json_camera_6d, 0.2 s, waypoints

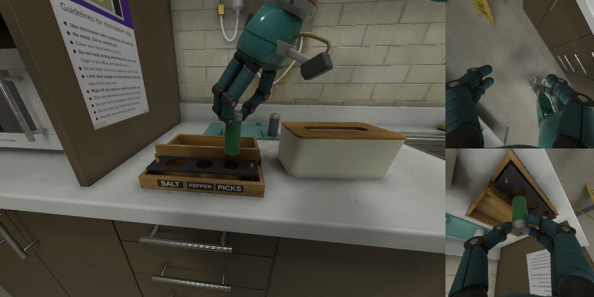R 23 -59 274, -34 68 65, -73 26 -64, 21, tips 0 -19 145, 12 19 146, -12 19 146. L -422 23 -148, -20 81 56, 72 -26 65, 90, tips 0 54 145, 12 -53 146, -12 -53 147. Base. Head -34 24. Camera 1073, 0 -91 -41
{"right": {"position": [0.023, -0.059, 0.274], "rotation": [0.600, 0.688, -0.407, -0.726, 0.255, -0.639], "gripper": 0.021, "thumb": [0.000, -0.019, 0.145], "index": [0.012, 0.019, 0.146], "middle": [-0.012, 0.019, 0.146]}, "left": {"position": [-0.422, 0.023, -0.148], "rotation": [-0.668, -0.530, 0.523, 0.716, -0.264, 0.646], "gripper": 0.090, "thumb": [0.000, 0.054, 0.145], "index": [0.012, -0.053, 0.146], "middle": [-0.012, -0.053, 0.147]}, "base": [0.000, 0.000, 0.000], "head": [-0.593, 0.419]}

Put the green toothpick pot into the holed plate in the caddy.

{"right": {"position": [0.022, -0.045, 0.276], "rotation": [0.603, 0.686, -0.408, -0.723, 0.254, -0.642], "gripper": 0.006, "thumb": [0.000, -0.004, 0.139], "index": [0.012, 0.008, 0.142], "middle": [-0.012, 0.006, 0.142]}, "left": {"position": [-0.422, 0.023, -0.148], "rotation": [-0.668, -0.530, 0.523, 0.716, -0.264, 0.646], "gripper": 0.090, "thumb": [0.000, 0.055, 0.145], "index": [0.012, -0.053, 0.146], "middle": [-0.012, -0.053, 0.146]}, "base": [0.000, 0.000, 0.000], "head": [-0.593, 0.419]}
